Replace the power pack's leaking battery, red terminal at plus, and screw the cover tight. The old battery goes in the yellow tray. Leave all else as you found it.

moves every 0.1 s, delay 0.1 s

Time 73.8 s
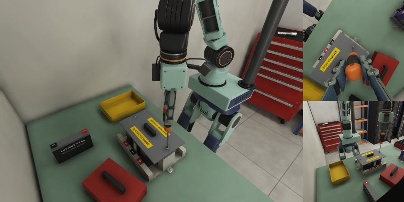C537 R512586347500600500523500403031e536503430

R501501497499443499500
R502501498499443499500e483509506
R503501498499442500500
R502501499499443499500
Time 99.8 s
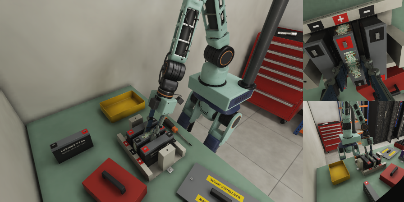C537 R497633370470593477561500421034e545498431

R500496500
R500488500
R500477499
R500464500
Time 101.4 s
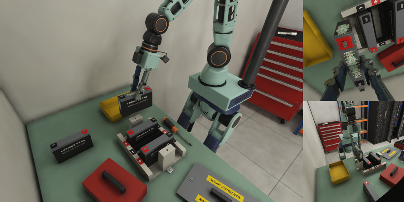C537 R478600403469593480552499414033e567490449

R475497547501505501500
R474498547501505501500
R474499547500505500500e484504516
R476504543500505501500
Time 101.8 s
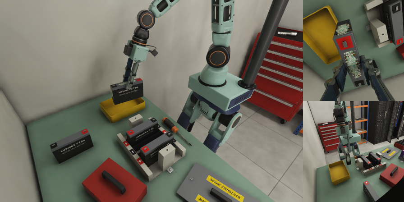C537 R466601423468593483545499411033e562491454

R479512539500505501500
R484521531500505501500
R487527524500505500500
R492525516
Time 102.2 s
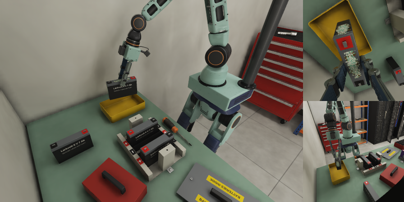C537 R458610437466593486538500408033e552494461

R496516508500502500500
R499506503
R501500500
hold
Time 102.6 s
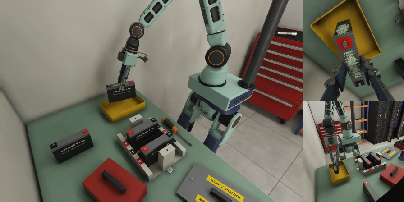C537 R456616440466593486537500407033e547496463

R501497500500500501500
R501496500
hold
R501498500
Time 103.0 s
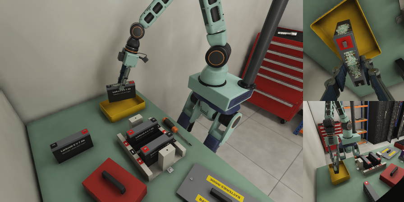C537 R456615440465593486537500407033e548495463

R501503500
R501511500
R501519500
R502524500
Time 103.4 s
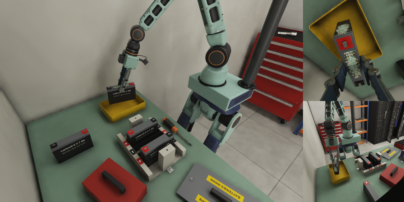C537 R456621440465593486537500407033e544497464

R502524500
R502520500
R501514500
R501507500
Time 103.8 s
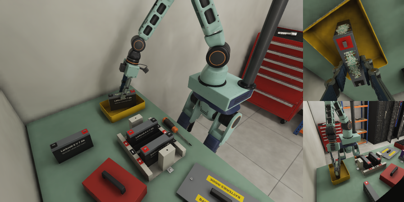C537 R456632440465593486537500407033e537501464

R501502500
R501499500
hold
hold
R501501500500500500522
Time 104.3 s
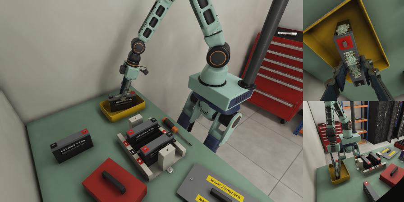C537 R456633440465593486537500407033e536501464

hold
hold
hold
hold
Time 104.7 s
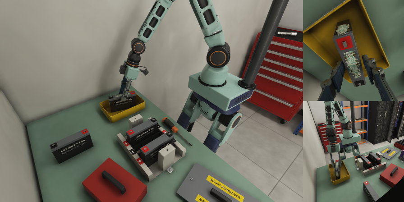C537 R456633440465593487537500407056e535501464

hold
R500498500
R500493500
R498485497
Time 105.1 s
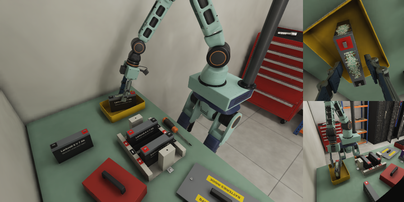C537 R456632440465593486537500407056e536501464

R496477493500499500500
R491474484500498500503
R484474471500497500500
R478480459500495499500
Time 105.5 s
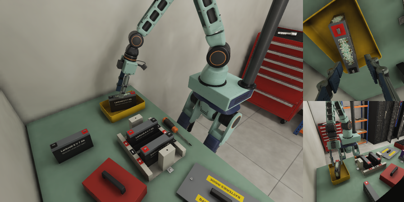C537 R453621432465593486539500408059e540499461

R474488451500494499500
R472495448501495499500
R471497445501495500500e470518481
R470498443500494500500e469521481
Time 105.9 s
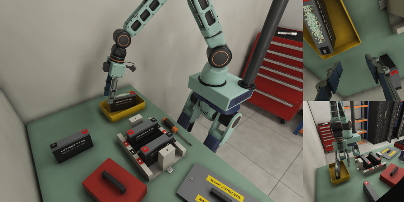C537 R441617410469594484547501412059e529504453

R471498445500494500500
R470498444500494500500
R470499444500494500500
R472499448500494500500
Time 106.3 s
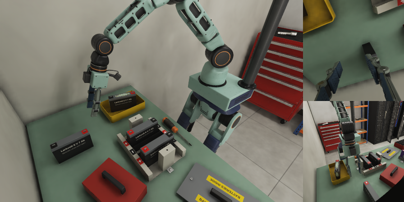C537 R429617386472594482554500416059e516516442

R475499452499495501500
R480499462499496501500
R486499475
R493499488500499501500
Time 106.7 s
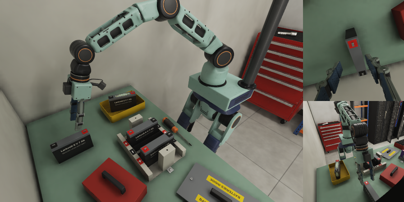C537 R420617369473594480559500419059e508527431

R498499496
hold
hold
hold
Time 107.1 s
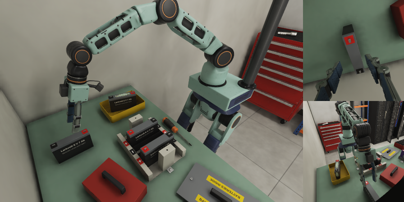C537 R420616368473594480559500420059e508528431

hold
R498503499
R497508497499499500500
R495516494
R493521492500499500500
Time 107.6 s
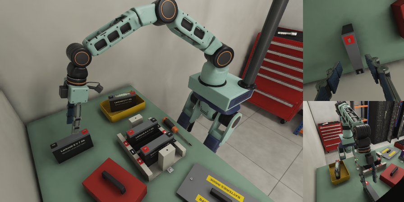C537 R418620367473594479560499420059e506531430

R493524491
R493524493500499500500
R494521495
R495517496
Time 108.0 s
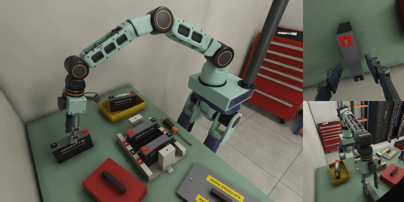C537 R415630364474594479561499421059e503539427

R497510497
R498506499
hold
hold
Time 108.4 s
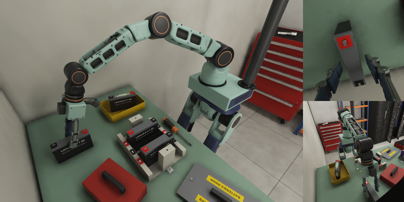C537 R414633363473594479561499421059e502541426

R500500500500500501460
R500500500500500501460
R500500500500500500460
R500500500500500499460
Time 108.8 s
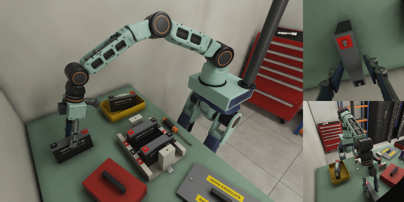C537 R414633363473594479561500421040e502541426

R500500500500500500460
hold
hold
R500497500
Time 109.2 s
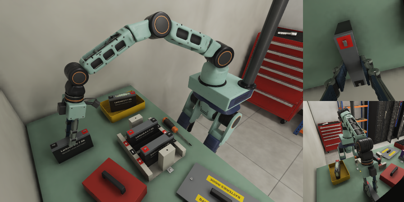C537 R414633363473594479561500421034e502541426

R501494500
R502484500
R503471500
R504456499
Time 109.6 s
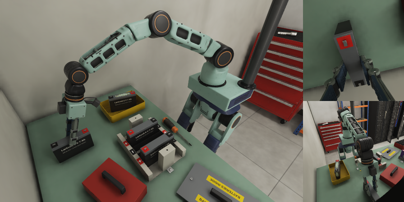C537 R415629363473594479561500421033e503538426

R507446500
R510444501
R513448502
R522459503e517471511
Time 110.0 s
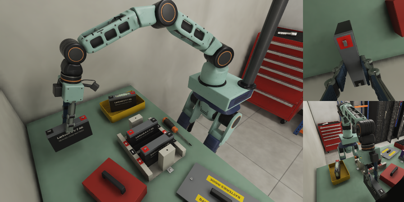C537 R419608363473594479561500421033e509528428

R531470503
R542482504
R548490504
R553495504
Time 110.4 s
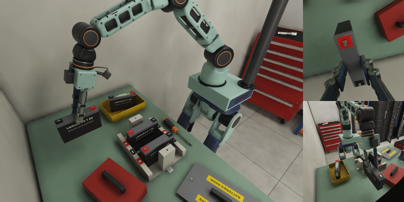C537 R436601364472594479561500421033e521513434

R553495505
R553496505
R553496505
R553496505
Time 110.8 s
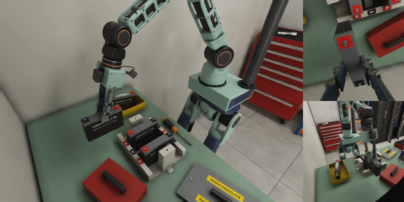C537 R458601366472594479561500421033e536501437

R552495505500500499500
R553496504
R552497504
R550499504
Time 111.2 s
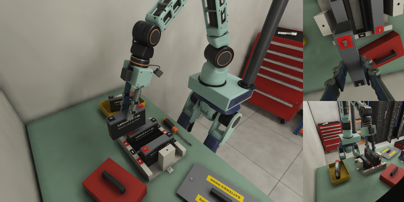C537 R481601368473594478561500421033e552494440

R545502504
R535508503
R522514502
R511519501
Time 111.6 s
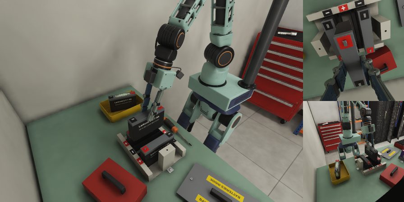C537 R496606370473594479561500421033e561491441

R504519501
R501514501
R501507501
hold
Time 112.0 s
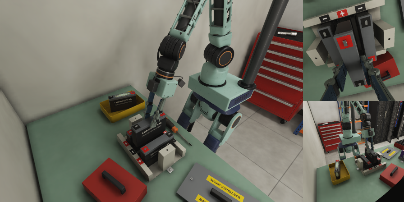C537 R497614370473594479561500421033e557493439

R501498501
hold
hold
hold
hold
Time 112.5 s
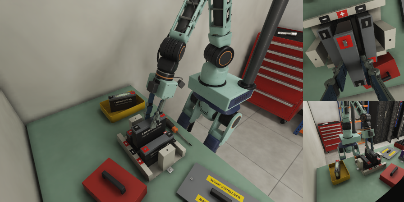C537 R497614370473594479561500421033e557493438

R501495500
hold
R501496501
hold
hold
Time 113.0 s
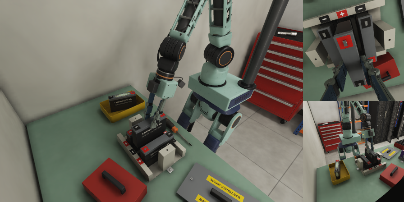C537 R497614370473594479561500421033e557493439

hold
R501498500
R501500500
R501505500
R501508500
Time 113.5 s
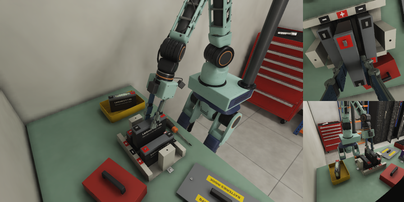C537 R497616370473594479561500421033e556493438

R501511501
R501512501
R501514501
R501514500
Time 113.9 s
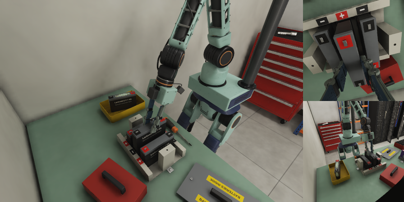C537 R497623370473594479561500421033e552495435

R502516501
R501516500e489507490
R501513501e491507491
R501510501e493506493
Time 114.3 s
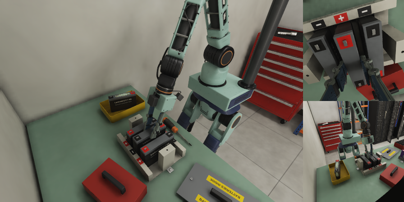C537 R497631370473594479561500421033e548497430

R501505501
R501501501
hold
hold
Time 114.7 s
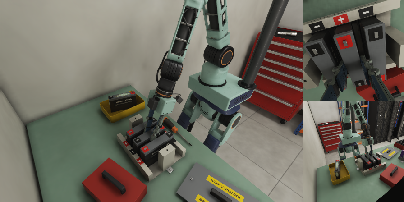C537 R497633370473594479561499421033e547498429

R501503501500500500510
R501503501500500500507
hold
R500500500
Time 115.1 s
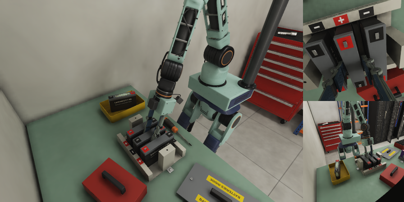C537 R497633370473594478561499421040e546498429

R500499500
R500496500
R501490500
R504481497
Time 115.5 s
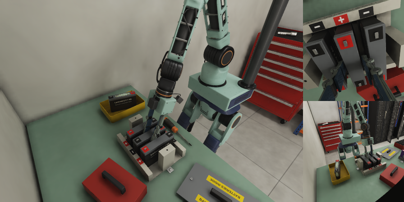C537 R497631370473594478561499421041e547497430

R509474493500499500540
R519473485500498500540
R529476477500497500540
R539483468500496501540
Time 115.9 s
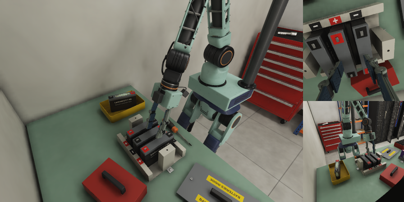C537 R505620364473594478563500423065e555494434

R544491464500495501500
R547497463499495500500
R548500462499495500500
R547501463500495500500
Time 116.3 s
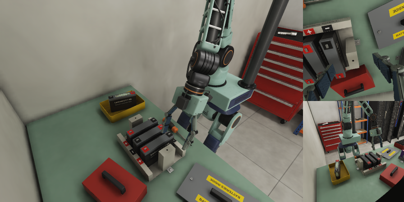C537 R525618348474593475569500427092e561494428

R548501462500495500500
R548501462499495500500e502507478
R547503463499495500500
R544511466499494500500
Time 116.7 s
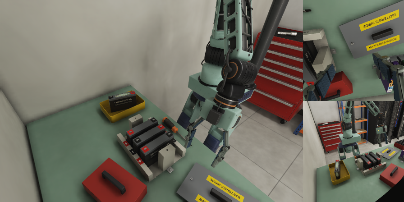C537 R546619333475593474573500432092e562497418

R539520469499494500500
R530528476499495500500
R523531482499496500500
R516526488
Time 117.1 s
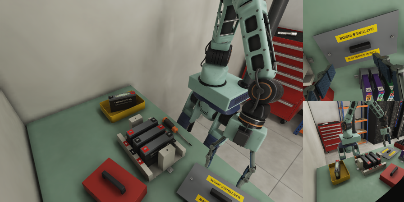C537 R560630322477593472578500438092e564504404

R508515493499498500500
R503507498
hold
hold
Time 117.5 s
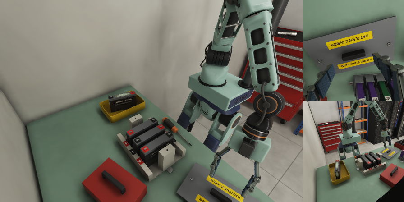C537 R562634320477593471579500439092e565506400

hold
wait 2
R500503499
R499507497
R497514495
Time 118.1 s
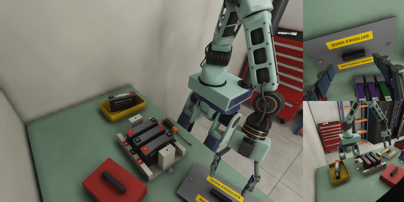C537 R562635320477593470579500439092e565507399

R496519494499501500500
R495521493
R495521493e498513484
R496517494500500501500e497512487
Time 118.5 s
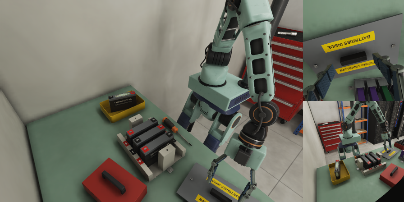C537 R560643317477593470579499438092e565512393

R497512496e499508491
R498507498e501504495
R499504499e501502497
Re500501499
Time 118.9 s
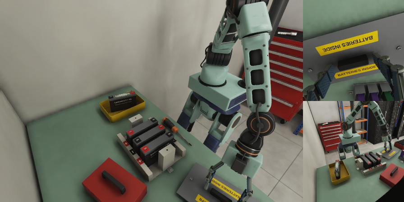C537 R559648315477593470579500438092e565514390

hold
hold
R500500500500500500460
R500500500500500500460
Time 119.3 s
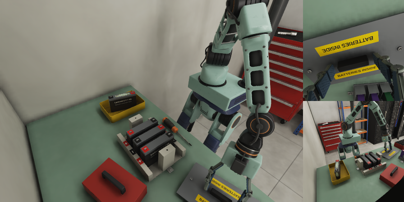C537 R559648315477592470579500438090e565515390

R500500500500500500460
R500500500500500500460
R500500500500500500460
R500500500500500500490
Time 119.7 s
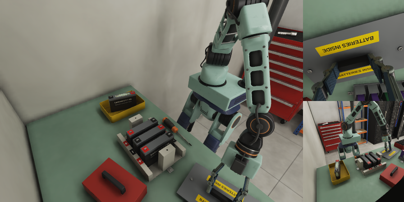C537 R559648315476592470579500438069e565515390

R500499500500500500490
R500497500500500500490
R500492500
R500481500500501500500
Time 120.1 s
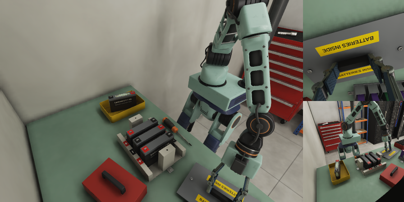C537 R559647315476593470579500438069e565514390

R500470500
R500458499500502500500
R500452500500503499500
R499451502500503499500
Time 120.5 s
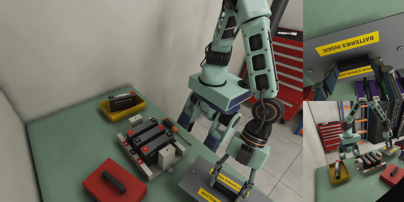C537 R559631315476593471577500436069e563507399

R495453504500503500500
R488462509500503500500
R481473517500503500500
R471484526500504500500
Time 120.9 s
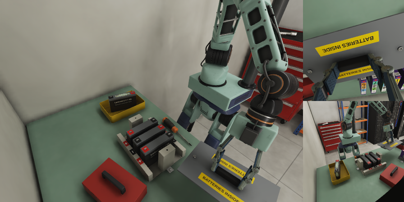C537 R554614320475593472574500433069e563500411

R466492531500504501500
R462498533500503501500
R462499534500503500500
R461498536501504500500
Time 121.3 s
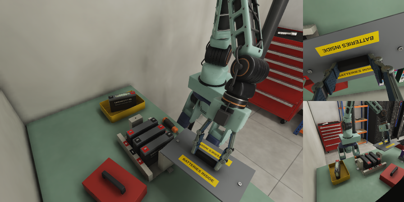C537 R539613333474593473571499429069e562495422

R462497536501504500500
R462498534500503500500
R462498534500503501500
R462498535501504501500
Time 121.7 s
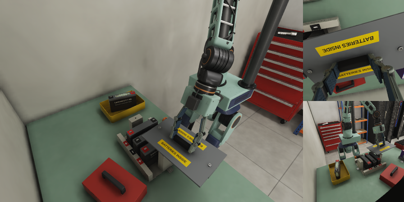C537 R521612348473593474567499426069e562493431

R463498535501504500500
R462501535500503500500
R464503532500503501500
R469507528500503501500
